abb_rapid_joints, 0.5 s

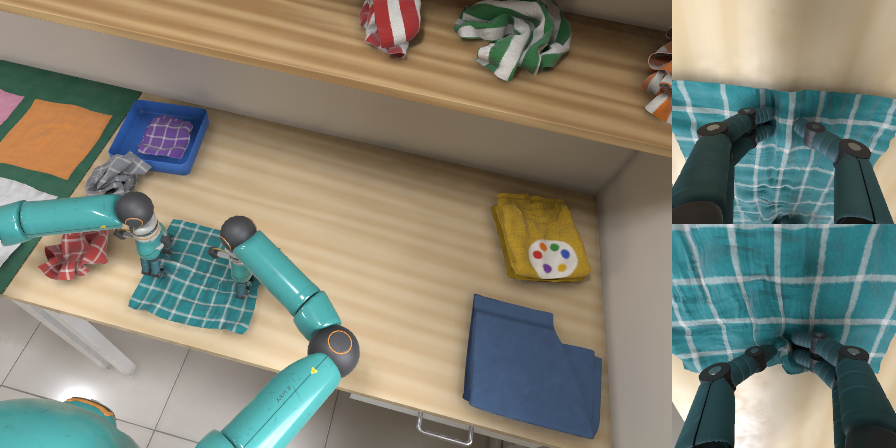R joints 91 51 -58 94 79 -95 58, 540 -140 795, 0 1 -100, 100 3 0, 14, tips 0 -15 143, 12 16 144, -12 16 144. L joints 100 45 -68 90 -97 90 68, 535 77 795, -1 0 -100, 100 4 -1, 19, tips 0 18 143, 12 -18 145, -12 -19 145. Torso joints 380. Base. Camera 109 -404 1842, 53 8 -84, 25 -97 6
T_ROB_R: MoveAbsJ [91.1,51.5,-57.6,93.8,78.6,-94.6,58.1], vmax, fine, tool0;
T_ROB_R: g_MoveTo 14.2;
T_ROB_R: Set_thumb [0.0,-15.1,142.6];
T_ROB_R: Set_index [11.5,16.2,144.3];
T_ROB_R: Set_middle [-11.5,16.1,144.0];
T_ROB_L: MoveAbsJ [100.1,45.2,-68.2,90.4,-97.4,89.9,68.5], vmax, fine, tool0;
T_ROB_L: g_MoveTo 18.9;
T_ROB_L: Set_thumb [0.0,17.8,143.4];
T_ROB_L: Set_index [11.5,-17.8,144.6];
T_ROB_L: Set_middle [-11.5,-18.7,144.7];
Set_torso [380.5];
Set_base [0.0,0.0,0.0];

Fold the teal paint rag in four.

T_ROB_R: MoveAbsJ [91.1,51.5,-57.5,93.9,78.6,-94.6,58.2], vmax, fine, tool0;
T_ROB_R: g_MoveTo 14.5;
T_ROB_R: Set_thumb [0.0,-16.6,144.7];
T_ROB_R: Set_index [11.5,15.2,145.5];
T_ROB_R: Set_middle [-11.5,16.0,146.0];
T_ROB_L: MoveAbsJ [100.1,45.2,-68.2,90.4,-97.4,90.0,68.5], vmax, fine, tool0;
T_ROB_L: g_MoveTo 38.0;
T_ROB_L: Set_thumb [0.0,26.1,145.2];
T_ROB_L: Set_index [11.5,-29.4,148.1];
T_ROB_L: Set_middle [-11.5,-28.6,147.3];
